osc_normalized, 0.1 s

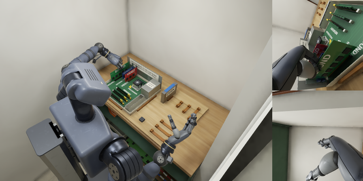R 418 -197 342, 44 58 69, 82 -56 -5, 96, tips 15 -12 123, 21 106 124, 4 106 125, -13 107 122, -28 104 102. L 552 512 118, 51 -8 -86, -5 99 -12, 0, tips 14 -43 123, 23 -52 125, 6 -52 125, -10 -43 55, -22 -42 51. Base. Camera -81 -491 1088, 43 55 -72, 78 -63 -2

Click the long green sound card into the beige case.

[0.000, -0.003, -0.001, 0.000, 0.000, 0.000, -1.00, 0.000, 0.000, 0.000, 0.000, 0.000, 0.000, 0.000, 0.000, 0.000, 0.000, 0.000, 0.000, 0.000, 0.000, 0.000, -0.001, 0.002, -0.013, 0.000, 0.000, 0.000, 1.00, 0.000, 0.000, 0.000, 0.000, 0.000, 0.000, 0.000, 0.000, 0.000, 0.000, 0.000, 0.000, 0.000, 0.000, 0.000, 0.000, 0.000, 0.000]
